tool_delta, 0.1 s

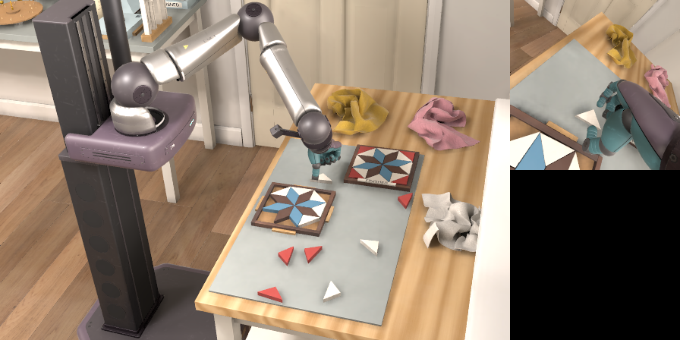R 97 1083 1521, -1 100 0, 29 0 96, 22, tips 16 21 106, 17 72 107, 7 43 74, -10 40 66, -22 39 60. Base. Camera 1123, -4 57 82, 100 7 0

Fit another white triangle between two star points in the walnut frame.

R493513511500500499501t500500500i500500500m500500500r500500500l500500500
